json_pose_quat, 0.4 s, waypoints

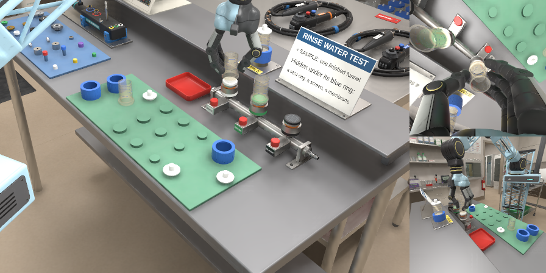R 849 -197 1007, -1 4 -100, -23 97 4, 35, tips 0 -28 176, 30 23 178, 0 30 178, -30 23 178. Camera -231 -595 1626, 73 32 -60, 42 -91 4
{"arm": {"position": [0.849, -0.197, 1.007], "rotation": [0.003, 0.116, -0.993, -0.019], "gripper": 0.035, "thumb": [0.000, -0.028, 0.176], "index": [0.030, 0.023, 0.178], "middle": [0.000, 0.030, 0.178], "ring": [-0.030, 0.023, 0.178]}}

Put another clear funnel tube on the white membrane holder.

{"arm": {"position": [0.848, -0.197, 1.005], "rotation": [0.002, 0.116, -0.993, -0.018], "gripper": 0.020, "thumb": [0.000, -0.023, 0.175], "middle": [0.000, 0.023, 0.177]}}
